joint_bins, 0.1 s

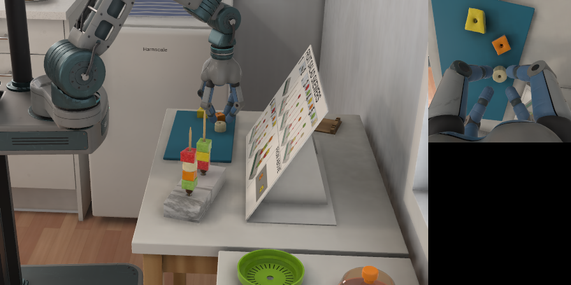R joints 67 -95 27 102 0 51 70, 476 32 59, 0 0 -100, 74 -68 0, 39, tips 0 -29 157, 29 0 158, 0 29 158, -29 0 158. Torso joints 542. Base. Camera 337 -1705 810, 6 90 -43, 100 -6 2

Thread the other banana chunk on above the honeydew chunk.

127 129 129 127 129 130 129 62 128 128 128 128 128 128 128 128 128 128 128 128 128 128 128 128
